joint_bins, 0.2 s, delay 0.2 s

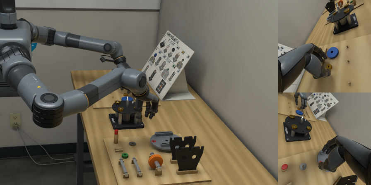R joints 30 74 -30 118 77 -58 4, 566 -235 994, 0 1 -100, 76 64 1, 40, tips 16 18 123, 26 75 125, 6 75 125, -13 40 67. L joints 31 67 -36 100 89 -53 -28, 593 264 906, 2 -3 -100, -59 81 -4, 38, tips 17 -20 124, 26 -74 124, 6 -74 124, -13 -40 67. Torso joints 673. Base. Camera 171 -1664 1723, 23 89 -39, 97 -22 6

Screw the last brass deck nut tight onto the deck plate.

128 128 128 128 128 128 128 106 128 128 128 128 128 128 128 128 128 128 128 128 127 125 126 125 126 130 126 70 128 126 128 128 128 128 128 129 128 128 128 128 128 128 128 128
